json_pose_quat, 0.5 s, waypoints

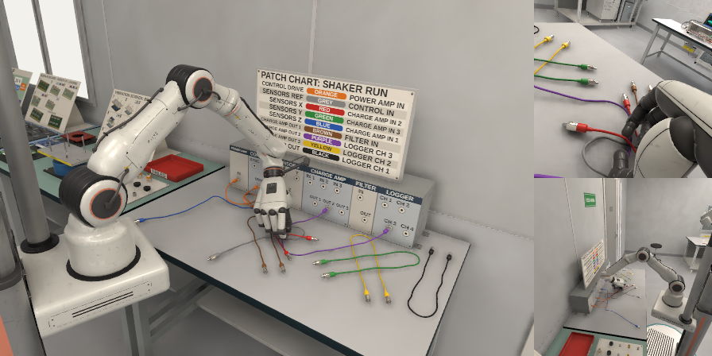R 612 -35 8, 15 -23 -96, -74 -67 5, 9, tips 24 46 155, 25 89 157, 9 62 102, -14 57 93, -31 56 82. Base. Camera -87 -875 705, 54 74 -41, 82 -58 3
{"arm": {"position": [0.612, -0.035, 0.008], "rotation": [0.077, 0.905, -0.401, 0.117], "gripper": 0.009, "thumb": [0.024, 0.046, 0.155], "index": [0.025, 0.089, 0.157], "middle": [0.009, 0.062, 0.102], "ring": [-0.014, 0.057, 0.093], "little": [-0.031, 0.056, 0.082]}, "base": [0.000, 0.000, 0.000]}

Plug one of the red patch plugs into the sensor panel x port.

{"arm": {"position": [0.613, -0.035, 0.025], "rotation": [0.077, 0.904, -0.403, 0.119], "gripper": 0.006, "index": [0.025, 0.086, 0.157], "middle": [0.009, 0.062, 0.105], "little": [-0.030, 0.055, 0.084]}}
